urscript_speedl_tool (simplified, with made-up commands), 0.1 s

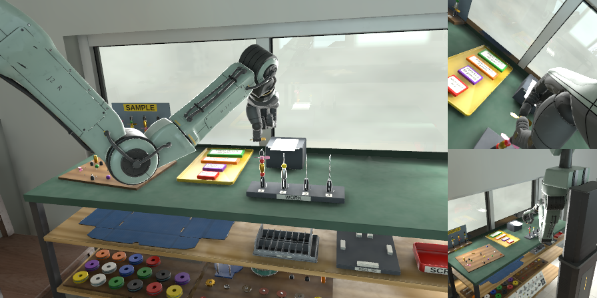R 76 317 986, 0 100 6, 20 -6 98, 0, tips 22 44 129, 25 66 131, 8 53 81, -14 50 72. Base. Camera 466, -2 32 95, 100 6 0

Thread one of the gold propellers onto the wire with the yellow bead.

speedl(in_tool([-0.191, -0.059, 0.016, 0.01, -0.01, 0.25]), a=5)
rq_move(255)
set_thumb([0.000, 0.000, 0.000])
set_index([0.000, 0.000, 0.000])
set_middle([0.000, 0.000, 0.000])
set_ring([0.000, 0.000, 0.000])
set_base([0.000, 0.000, 0.00])
